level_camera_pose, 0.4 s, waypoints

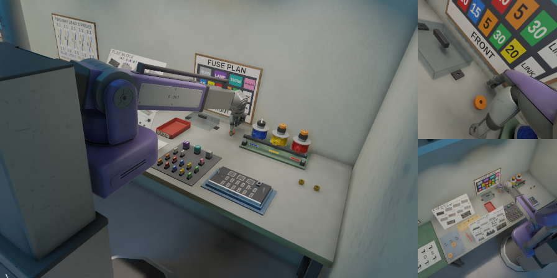R 185 623 1226, 0 100 0, 24 0 97, 92, tips 15 -6 122, 24 100 120, 7 101 123, -9 32 78, -18 32 70. Base. Camera 656, 5 49 87, 100 -10 0
R546656557500600500524500597092t500500500i500500500m500500500r500500500l500500500 B500500500

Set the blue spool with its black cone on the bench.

R558634550500600500557500582093t500499500r500499499
